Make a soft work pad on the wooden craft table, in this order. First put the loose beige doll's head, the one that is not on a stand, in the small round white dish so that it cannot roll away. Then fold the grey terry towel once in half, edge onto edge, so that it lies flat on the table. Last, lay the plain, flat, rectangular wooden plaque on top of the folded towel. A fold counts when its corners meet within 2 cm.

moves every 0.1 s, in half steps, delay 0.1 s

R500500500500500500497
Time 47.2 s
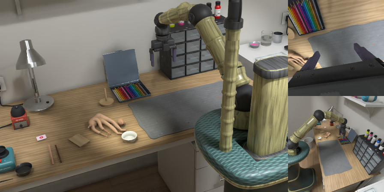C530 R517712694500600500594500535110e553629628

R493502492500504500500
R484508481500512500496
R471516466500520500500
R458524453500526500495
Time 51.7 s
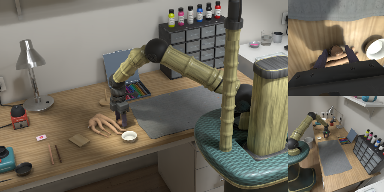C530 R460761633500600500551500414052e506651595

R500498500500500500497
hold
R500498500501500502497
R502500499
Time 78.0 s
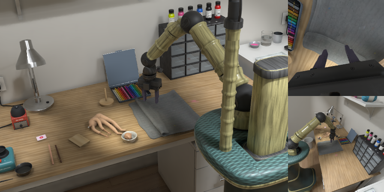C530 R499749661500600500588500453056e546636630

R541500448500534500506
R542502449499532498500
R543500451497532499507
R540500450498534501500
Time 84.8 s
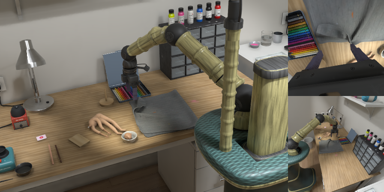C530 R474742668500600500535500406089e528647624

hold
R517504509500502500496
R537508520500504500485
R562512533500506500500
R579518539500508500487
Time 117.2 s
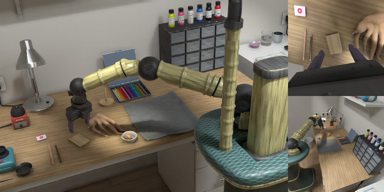C530 R413747605486598514570500572079e498669592

R497520499
hold
R500500500
hold
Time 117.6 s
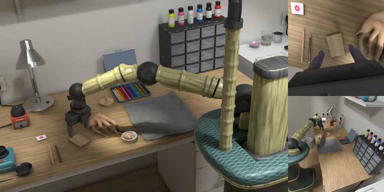C530 R412751605485598514570500572079e496674591

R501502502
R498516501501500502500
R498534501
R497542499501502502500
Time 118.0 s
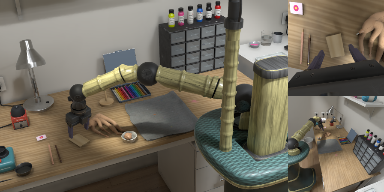C530 R412753605484598515570500572079e496674591

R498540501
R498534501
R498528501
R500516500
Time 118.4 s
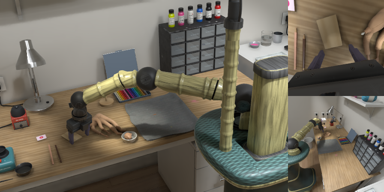C530 R412762606484598515570500571079e495680590

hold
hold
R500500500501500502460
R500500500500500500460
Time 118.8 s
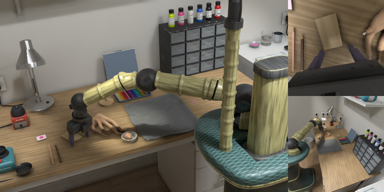C530 R412763606484598515570500571078e495681590

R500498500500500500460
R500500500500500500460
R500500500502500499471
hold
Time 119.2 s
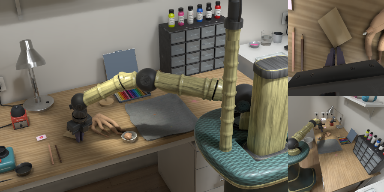C530 R411763606484597515570500571000e495681590

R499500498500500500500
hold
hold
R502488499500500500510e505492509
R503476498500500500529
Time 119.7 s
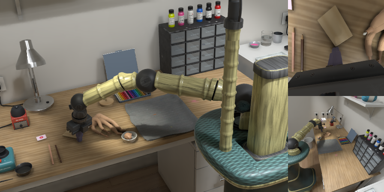C530 R411763605484597516570500571000e495682590

R502462503
R499458510501498502518
R493468516502488503500
R487478522504478507515
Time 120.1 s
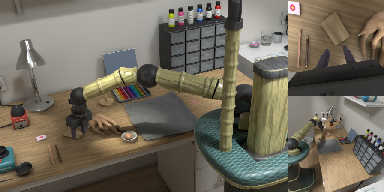C530 R411755607483597516569500572043e496677591

R483488526505472509500
R482492532506470510513
R481494535506472510500
R480494533505474509507
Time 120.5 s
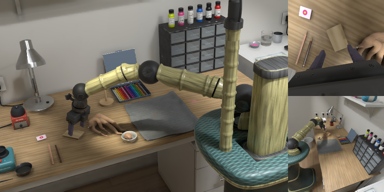C530 R408753613474595515553501585071e498675596

R485496525504478507500
R490498518505486504500
R496498509502492503500
R498498501501498502500
